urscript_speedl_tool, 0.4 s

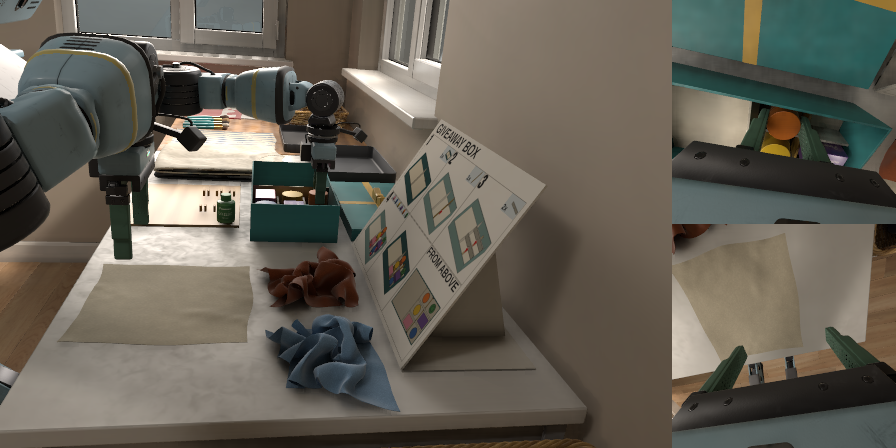R -249 294 701, 0 100 0, 14 0 -99, 110. L -10 380 1181, 0 100 0, 12 0 -99, 41. Base. Camera 444, 3 35 94, 100 -7 0

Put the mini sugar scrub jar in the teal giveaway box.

speedl(in_tool([0.000, 0.000, 0.000, 0.00, 0.00, 0.00]), a=5) # right
rq_move(0) # right
speedl(in_tool([0.002, 0.001, 0.012, 0.00, 0.00, 0.00]), a=5) # left
rq_move(166) # left
set_base([0.000, 0.000, 0.000])
